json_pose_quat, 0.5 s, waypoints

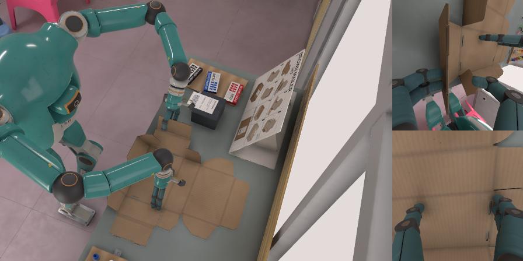R 567 -101 17, 2 0 -100, 0 -100 0, 126, tips 0 -74 146, 12 74 146, -12 74 147. L 487 116 78, 1 -58 -81, 3 -81 58, 47, tips 0 32 130, 12 -32 131, -12 -32 131. Base. Camera 813 -632 1358, -14 52 -84, 93 36 6
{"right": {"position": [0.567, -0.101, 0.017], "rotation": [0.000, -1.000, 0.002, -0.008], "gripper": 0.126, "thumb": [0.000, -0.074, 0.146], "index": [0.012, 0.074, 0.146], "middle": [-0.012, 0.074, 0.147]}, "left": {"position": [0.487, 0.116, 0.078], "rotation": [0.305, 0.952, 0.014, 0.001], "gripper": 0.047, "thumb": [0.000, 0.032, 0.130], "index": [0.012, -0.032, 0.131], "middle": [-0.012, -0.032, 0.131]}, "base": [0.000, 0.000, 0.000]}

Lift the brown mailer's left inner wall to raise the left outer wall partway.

{"right": {"position": [0.563, -0.100, -0.001], "rotation": [-0.001, -1.000, 0.004, -0.003], "gripper": 0.116, "thumb": [0.000, -0.073, 0.146], "index": [0.012, 0.071, 0.148], "middle": [-0.012, 0.060, 0.151]}, "left": {"position": [0.509, 0.038, 0.117], "rotation": [0.339, 0.941, 0.013, 0.001], "gripper": 0.046, "index": [0.012, -0.031, 0.131], "middle": [-0.012, -0.031, 0.131]}}
